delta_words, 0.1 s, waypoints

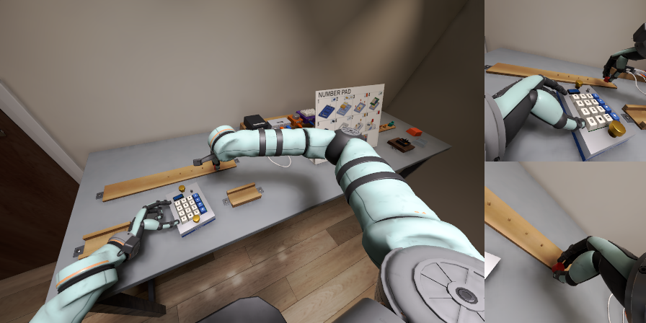R -60 436 410, 0 100 0, -28 0 96, 14, tips 13 25 104, 20 52 105, 5 51 105. L -173 455 227, 72 49 49, 56 1 -83, 39, tips 17 -4 105, 15 -75 106, 6 -37 61. Base. Camera 490, 6 70 71, 100 -8 0

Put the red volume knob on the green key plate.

R left 30 up 10 near 40 tipnear 1 cw 4 close 14t501504499i500497499m500498499 L down 4 tipnear 1 close 1t496500500i496501500m500500500 B500500500
